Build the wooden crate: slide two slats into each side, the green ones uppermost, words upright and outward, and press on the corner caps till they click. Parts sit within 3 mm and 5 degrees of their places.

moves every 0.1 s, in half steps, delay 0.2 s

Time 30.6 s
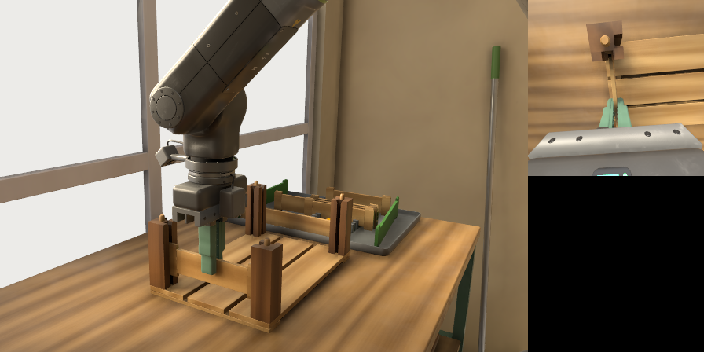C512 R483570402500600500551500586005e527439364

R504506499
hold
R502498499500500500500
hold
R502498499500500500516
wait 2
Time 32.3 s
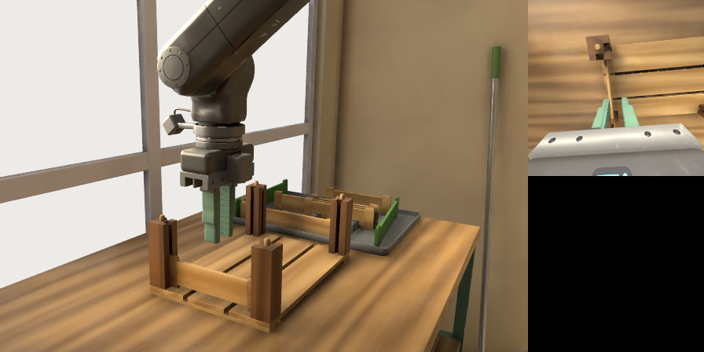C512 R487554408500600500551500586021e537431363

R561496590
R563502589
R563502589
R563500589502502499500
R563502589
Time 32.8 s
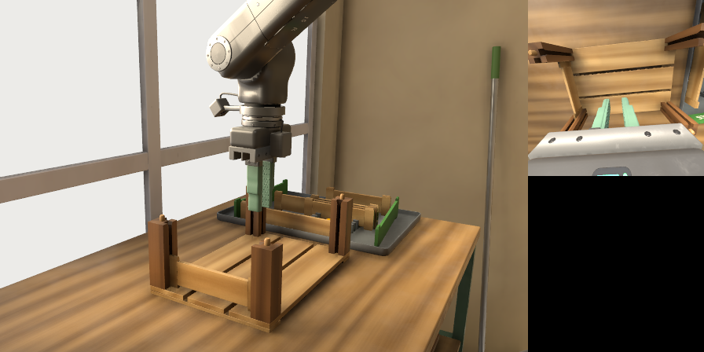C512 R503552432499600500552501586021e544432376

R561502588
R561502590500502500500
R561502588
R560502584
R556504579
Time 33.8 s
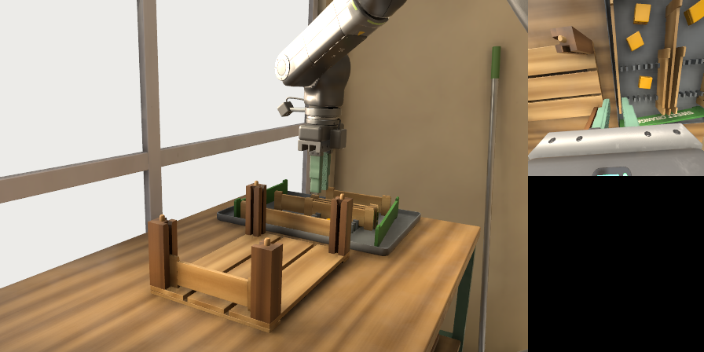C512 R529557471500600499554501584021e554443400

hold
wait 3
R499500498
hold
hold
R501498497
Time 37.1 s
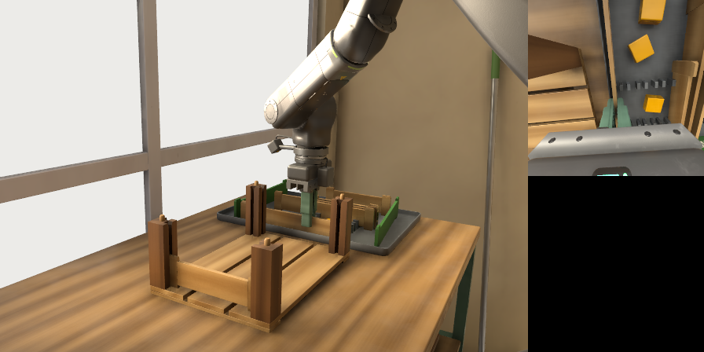C512 R524572475500600500553500585005e548454407

R491410492500508500500
R482404483500518500500
R467414468500532500500
R453432458500542500500
R445456452500548500500
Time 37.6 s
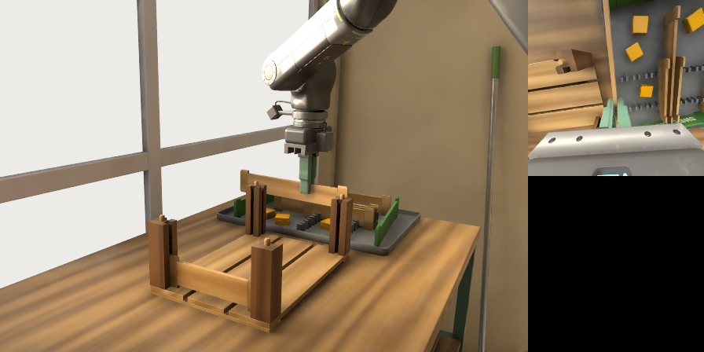C512 R521552472500600500561500579005e550443398

R442474449500552500500
R442486449498554501500
R442488449500554500500
R443490451501554502500
R442490449501552502500
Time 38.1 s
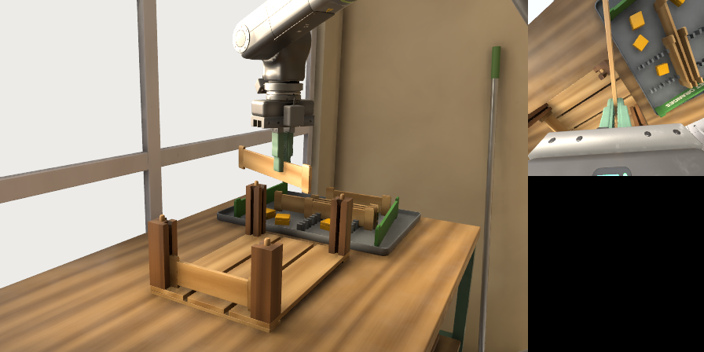C512 R506543460501600500590500543005e545439389

R442488449500552500500
R442488449500554500500
R443488451501554502500
R445488450501554502500
R447490451498550501500
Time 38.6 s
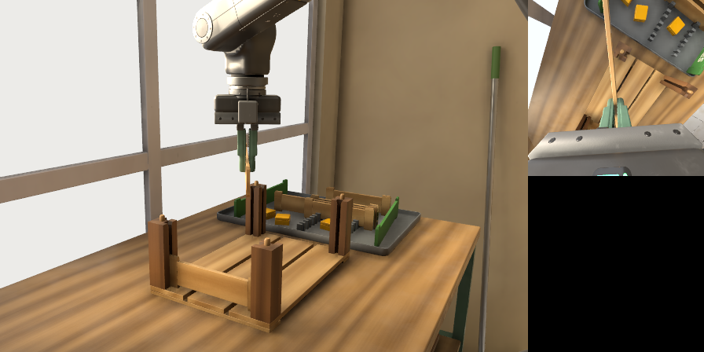C512 R490541446501600500600499495005e539438381

R450492455498546501500
R459502462500540500500
R470510472501532502500
R483514484501518502500
R494514494500508500500
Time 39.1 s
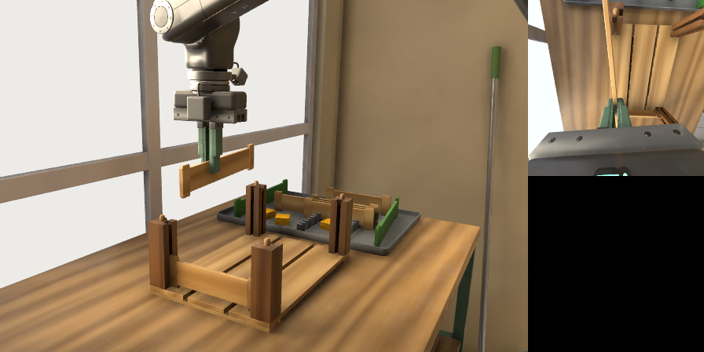C512 R477540435500600500589500454005e533439375

R501510497500502500500
hold
hold
hold
hold
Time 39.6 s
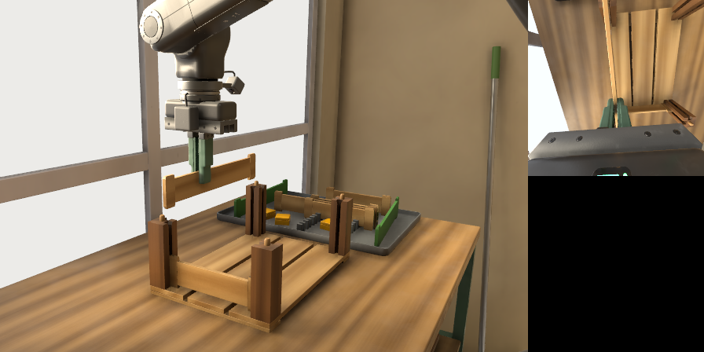C512 R475543434500600500586500449005e532440375

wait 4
R504506501504500499500
R504514501507500496500
R504520499
R502520499
R501514497
R500506494
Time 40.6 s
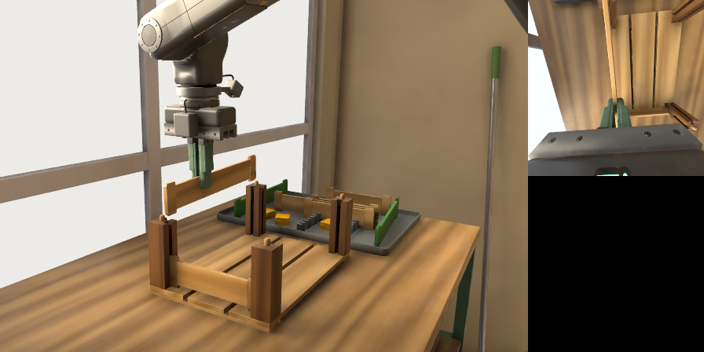C512 R475547434502600503586500449005e531441375

R500504494497500503500
R501508497495500504500
R502516499495500504500
R502524499
R504538499
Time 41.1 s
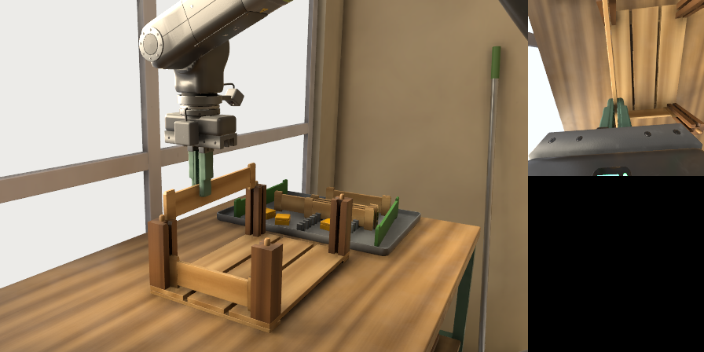C512 R475550433500600500586500449005e530443377

R504554499
R504564499
R502564499
R502556499
R502544499
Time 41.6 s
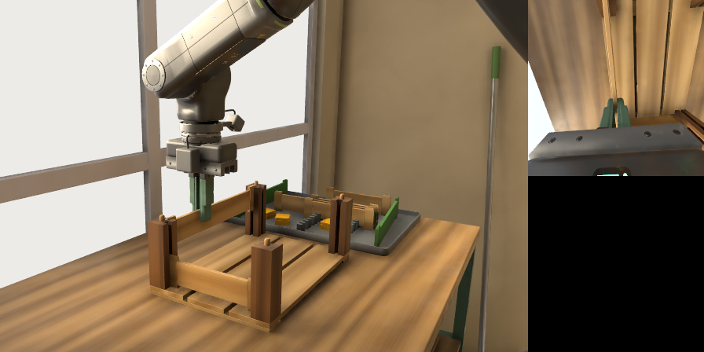C512 R475563433500600500586500449005e525449380

R502528499
R503516497
R503506497
hold
hold
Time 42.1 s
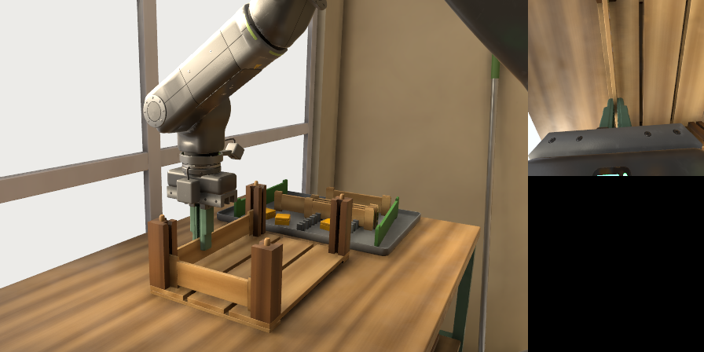C512 R475572433500600500586500449005e523453381

R502498499500500500516
hold
hold
hold
hold
hold
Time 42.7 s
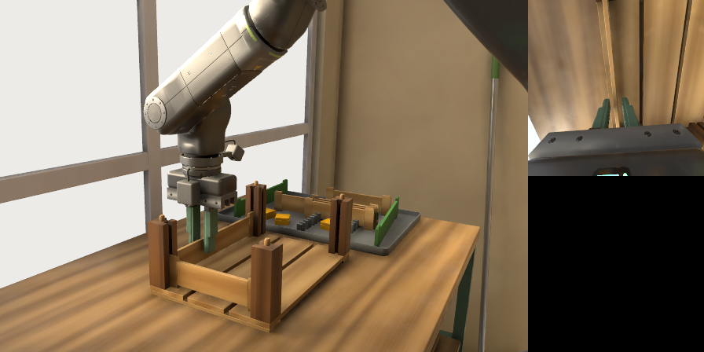C512 R475572433500600500586500449021e523453382

R502490499
R502476499
R504452501
R509424503500498500500
R522414518500490500500
R543424537500480500500
R561448556500470500500
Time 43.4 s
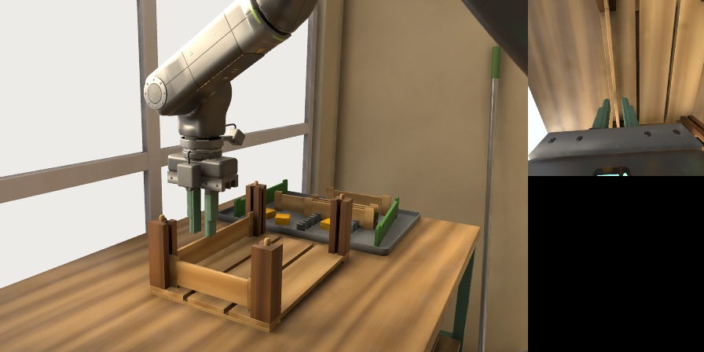C512 R476560434500600500587500451021e529446379

R574474569500464500500
R580492576500462500500
R582500577499460498500
R584500575499460498500
R582500575502460499500
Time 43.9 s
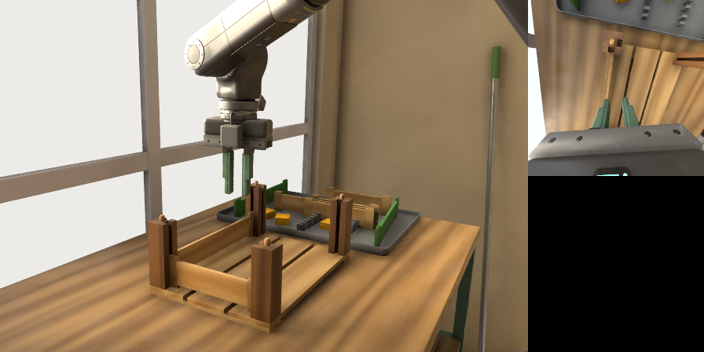C512 R494551451499600500598500479021e539443388

R582500577503460501500
R582502577500458500500
R582502577500458500500
R582500575500460500500
R582500575502460499500
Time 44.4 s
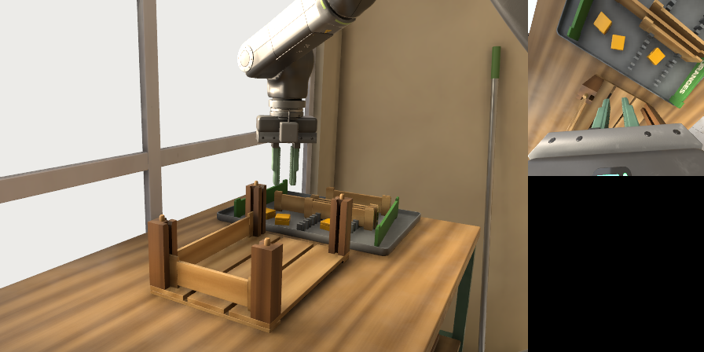C512 R515552472500600499599500517021e549447401

R582500577502460499500
R581500578502460499500
R580502576500460500500
R580502576500460500500
R582500577502460499500
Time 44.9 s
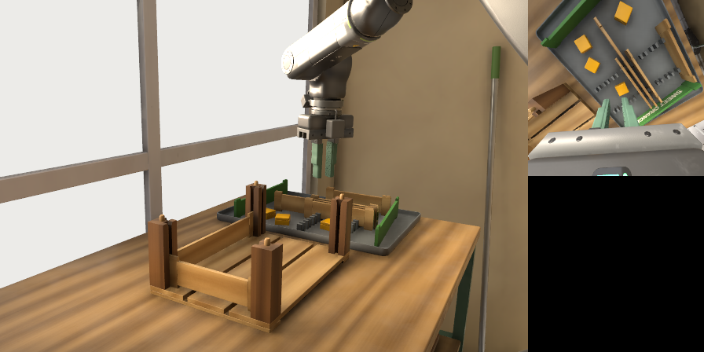C512 R537553493500600500586500551021e559455413

R579500574502460499500
R576502571502460499500
R568506563500466500500
R553514550500474500500
R535518533502482499500
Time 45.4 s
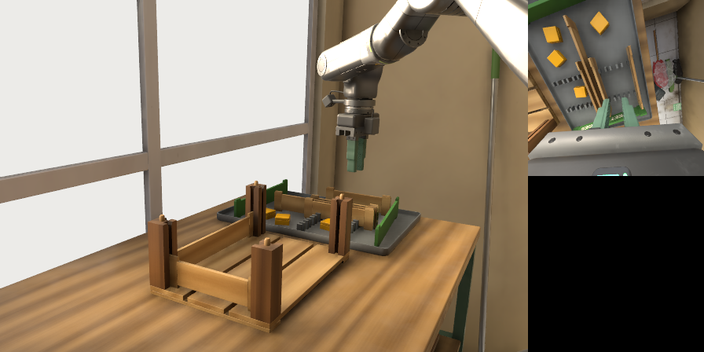C512 R560554515500600499559501580021e569470426

R517518516502490499500
R505512503
R499506498
R499500498
hold
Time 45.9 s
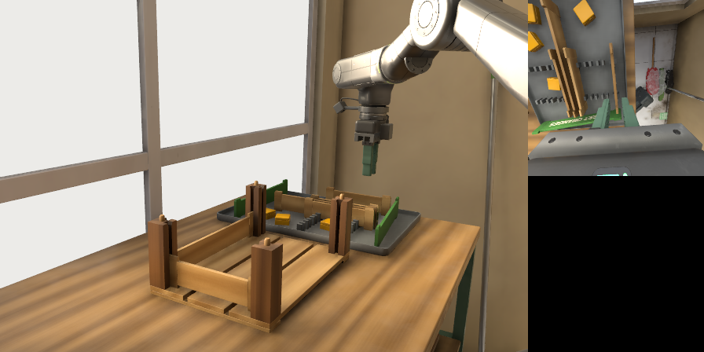C512 R565558520500600500552500585021e571477430

hold
hold
hold
R497498497
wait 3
R496508499
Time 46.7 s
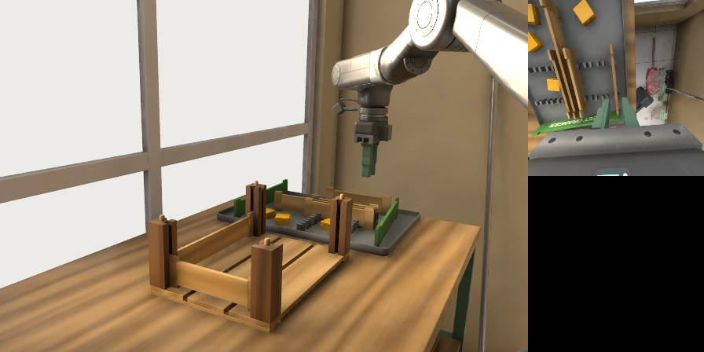C512 R564558520500600500552500585021e571477430

R490522503
R483542507
R480556508
R481558508
R485550507
R492534502
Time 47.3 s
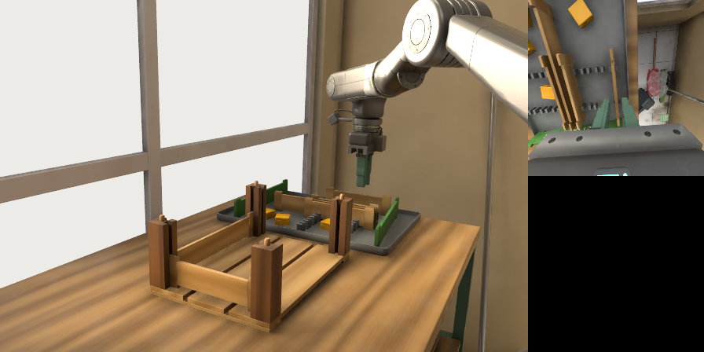C512 R561568522500600500552500585021e568487433

R496520499
R499506498
hold
R501498497500500500479
hold
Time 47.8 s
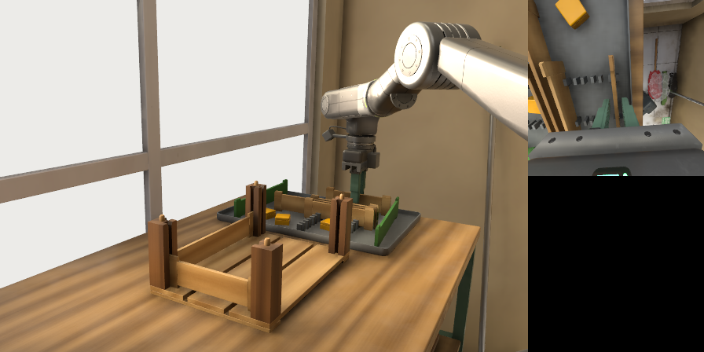C512 R559575523500600500552500585021e567491434

hold
hold
hold
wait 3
R499484498
R499464496
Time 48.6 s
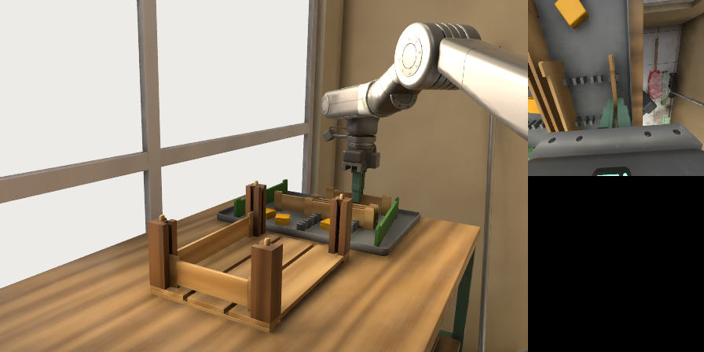C512 R559575523500600500552500585005e567491434

R498438494
R494420487
R479412467
R464416446500498500500
R452436425
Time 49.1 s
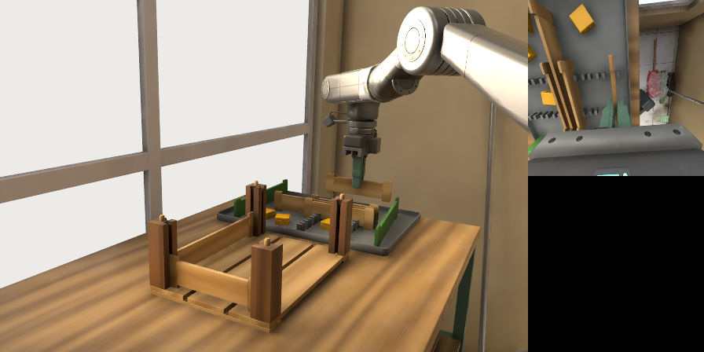C512 R558561521500600500552500585005e567479430

R444458413
R437470406
R437474404
R437476404
R437476404
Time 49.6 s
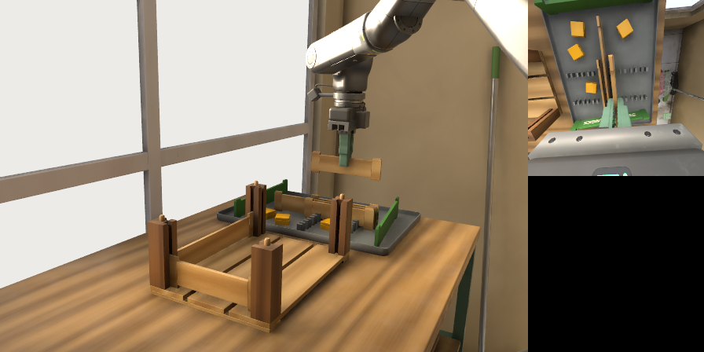C512 R544548500500600500551500586005e561454413

R437476404500498500500
R439476406
R441476410
R444480413
R452490425
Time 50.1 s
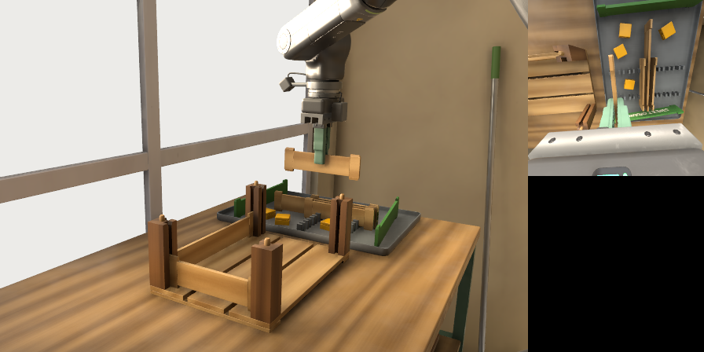C512 R525542473500600501551499586005e555439396

R463500442498498501500
R479510467
R491514484
R498512494
R501502497
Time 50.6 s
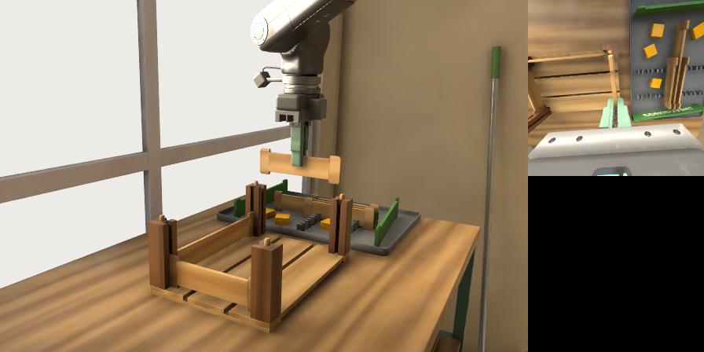C512 R517542460500600500550500587005e551435389

hold
hold
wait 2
R502500499
R504500501
hold
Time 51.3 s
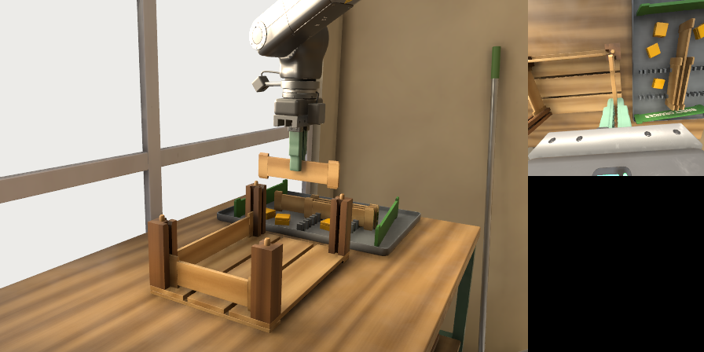C512 R516543460500600500550500587005e551435389

hold
hold
R501504497498502494500
R501512497495502489500
R501520497
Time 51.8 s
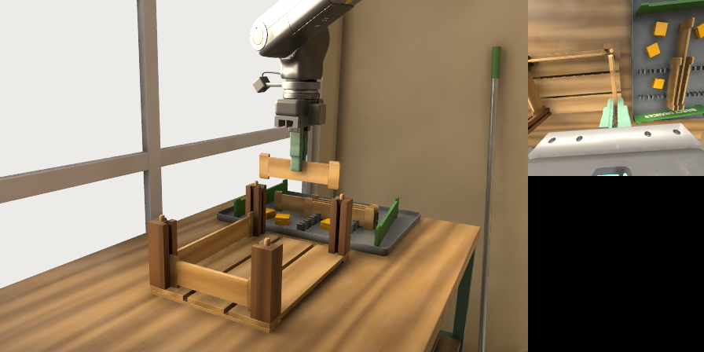C512 R517543460500600500550500586005e551436389

R502522499
R500512500
R496506501
R498506501504500505500
R502510499505500511500
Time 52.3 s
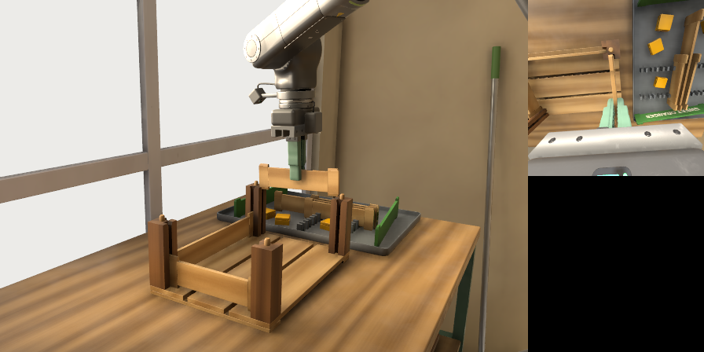C512 R516548460505600497551500586005e548439392

R503516497505500509500
R503524497
R501540497
R501556497
R501564497
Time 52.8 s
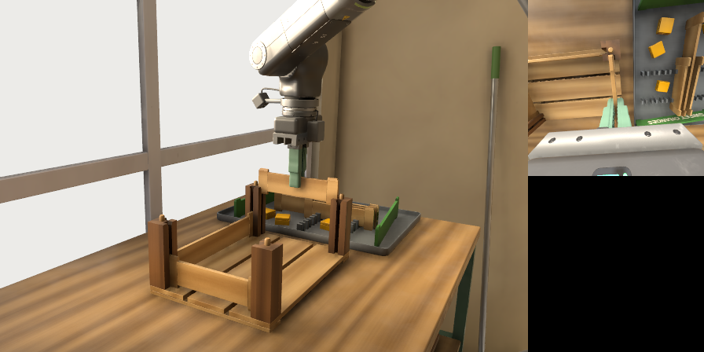C512 R516553460500600500551500586005e548440393

R501564497
R501556497
R501546497
R501530497
R501516497
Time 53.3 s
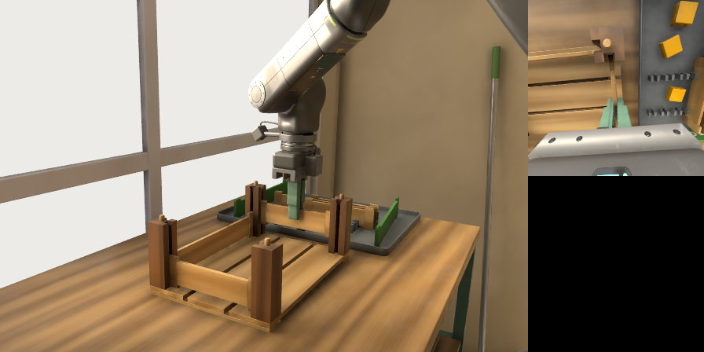C512 R516569460500600500551500586005e544448398

R502506499
hold
hold
R501498497500500500516
hold
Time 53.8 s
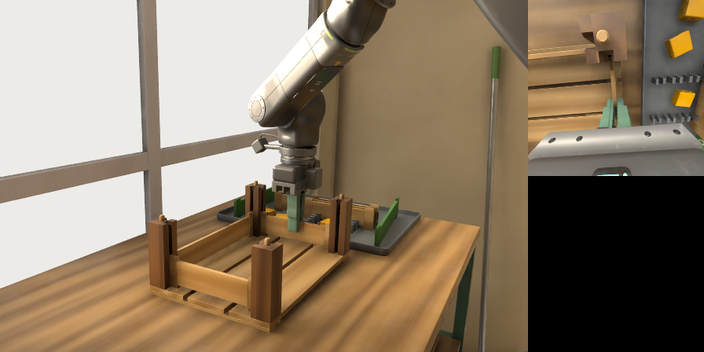C512 R516572460500600500551500586005e543449399

hold
hold
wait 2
R502496499
R502484499
R503466501
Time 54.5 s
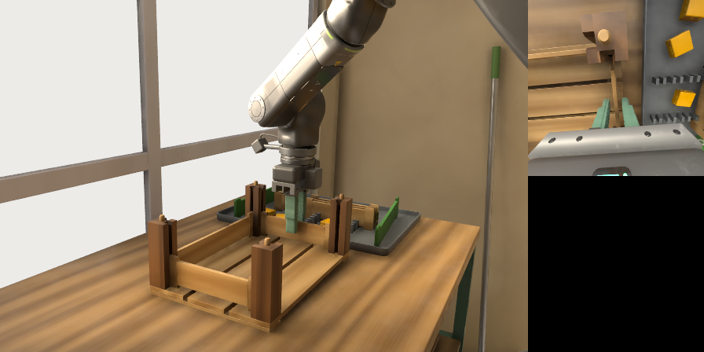C512 R516572460500600500551500586021e543449399

R502436506
R503414516
R506418540
R511438568
R512466593
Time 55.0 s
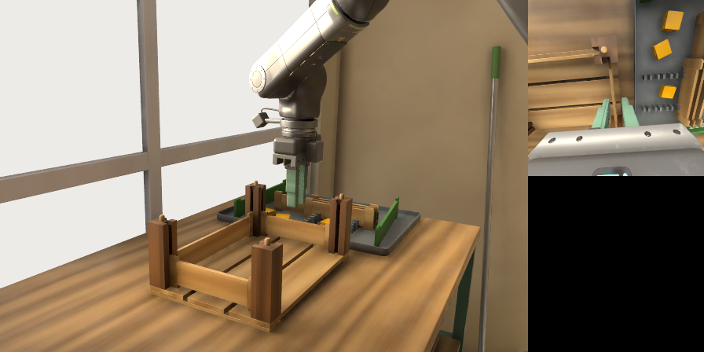C512 R517556464500600500551500586021e548443396

R514490607500502500500
R515502610
R515504610
R514504607
R512506601
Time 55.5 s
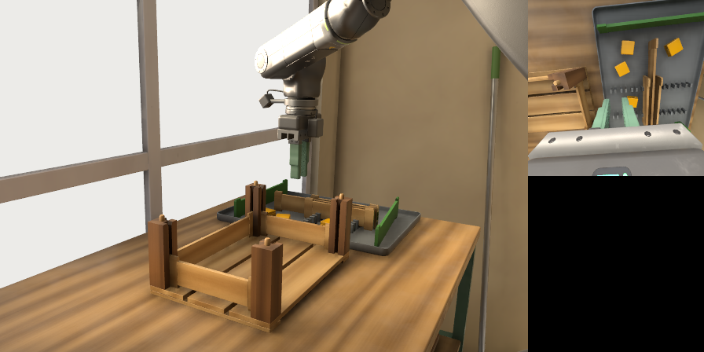C512 R520552492500600499551500586021e549459411

R509512583
R507518563
R505520536
R505518515
hold
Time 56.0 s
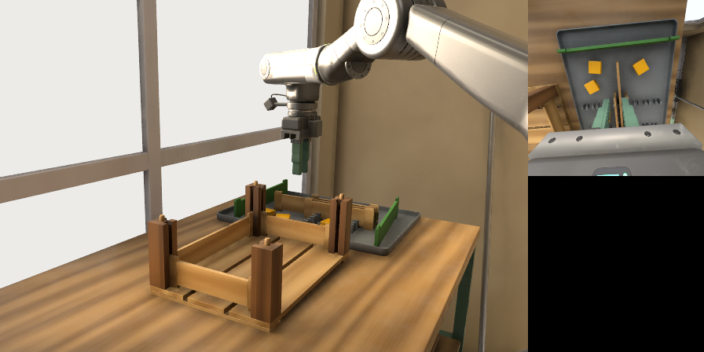C512 R523557512500600499551500586021e549484424

hold
R499498498
R499500498
hold
R501510497500502500500
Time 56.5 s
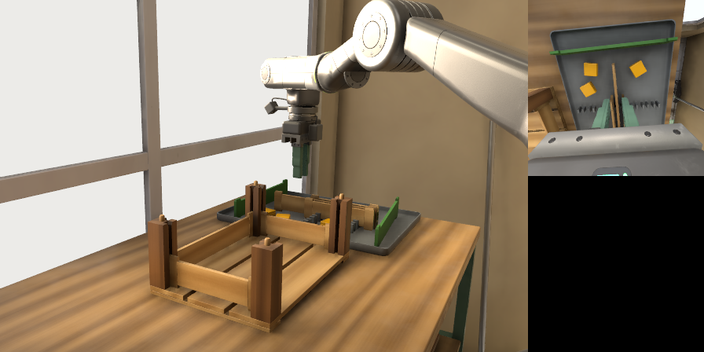C512 R523558513500600500551500586021e549485425

R501522497
R501544497
R499558498
R499558498
R501548497
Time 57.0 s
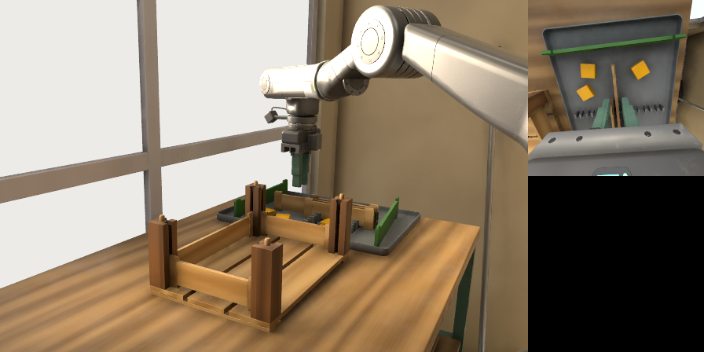C512 R523567513500600500552500585021e548489425

R502532499
R501520497
R501508497
hold
hold
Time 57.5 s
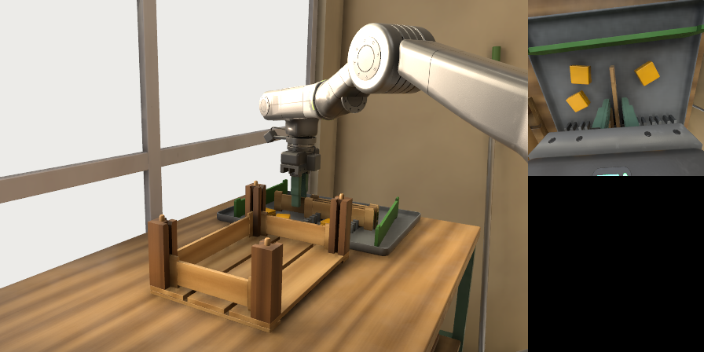C512 R522575513500600500552500585021e548493426

R501498497500500500479
hold
hold
hold
hold
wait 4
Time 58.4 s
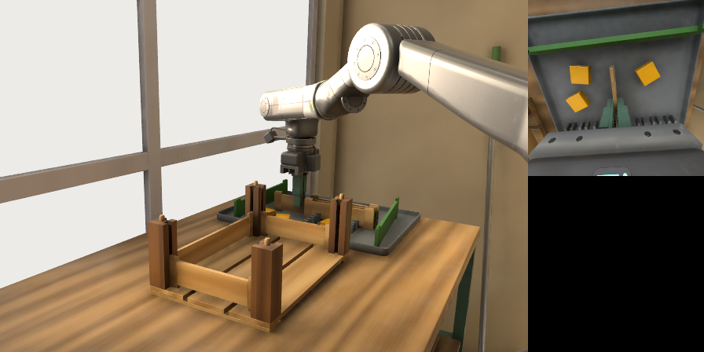C512 R522575513500600500552500585005e548493426

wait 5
R501484497
R501466496
R500440494501498502500
R501424489500496500500
R499410471500488500500
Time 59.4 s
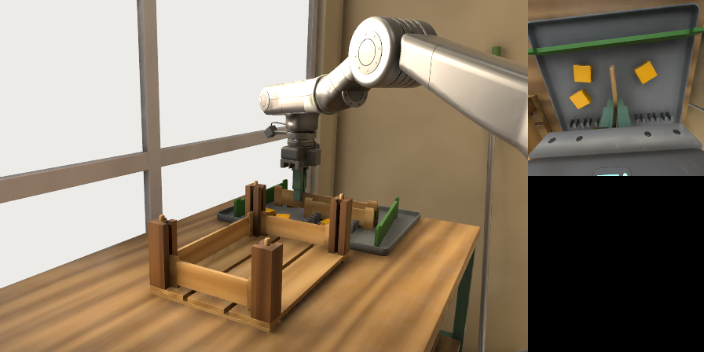C512 R522567512500600500551500586005e548488425

R495410449500480500500
R493424425500468500500
R491450404500460500500
R490470392500456500500
R491480390499454498500
